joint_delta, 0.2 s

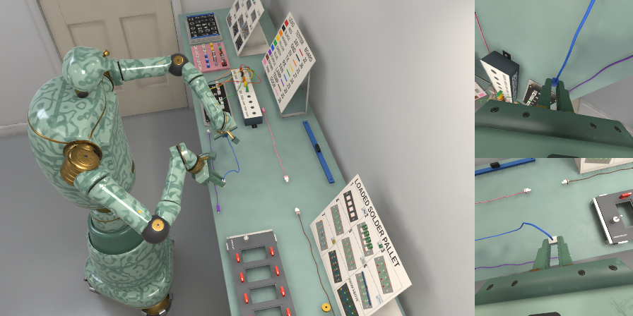R joints 61 38 -70 123 64 -113 104, 501 -142 146, 63 -1 -77, 7 -99 7, 15. L joints 97 14 -122 76 113 -104 30, 533 199 68, 6 53 -85, -92 -30 -25, 11. Torso joints 344. Base. Camera 531 -1250 1448, 2 68 -73, 100 -8 -5

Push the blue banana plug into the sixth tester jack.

R496491505510480485539485 L535548518591472560612489 B500500500
